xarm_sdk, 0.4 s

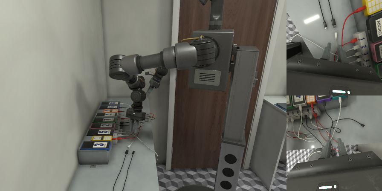R 508 -226 985, 44 25 -86, 50 -87 0, 22. L 430 190 897, 5 27 -96, 98 -18 0, 22. Base. Camera -43 1133 1502, 37 -86 -34, -92 -40 0
right.set_servo_cartesian([507.9, -226.1, 984.5, 179.9, -30.2, 30.1])
right.set_gripper_position(169)
left.set_servo_cartesian([430.1, 190.4, 897.5, -179.9, -16.0, 79.5])
left.set_gripper_position(169)
base.move(0.0, 0.0, 0.0)

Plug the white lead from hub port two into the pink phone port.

right.set_servo_cartesian([508.2, -226.0, 984.4, 179.8, -30.2, 30.1])
left.set_servo_cartesian([427.6, 193.2, 854.4, -180.2, -19.8, 92.7])
base.move(0.1, 0.0, 0.0)
